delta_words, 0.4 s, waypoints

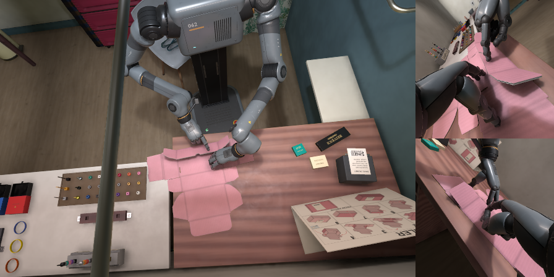R -140 1027 368, 9 98 -16, 47 -18 -87, 0, tips 35 77 95, 30 113 119, 6 40 65, -13 38 60. L -26 1042 275, -4 100 -3, 98 4 20, 96, tips 17 14 121, 29 -106 123, 6 -105 124, -18 -107 121. Base. Camera 1858, -9 94 34, 100 10 0

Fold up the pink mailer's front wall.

R right 2 down 6 away 2 tipaway 2 cw 4 tipleft 1t500500500i500503499m500500500r500500500 L right 2 down 20 away 4 tipaway 2 tipright 1 close 8t504485504m500513503 B500500500
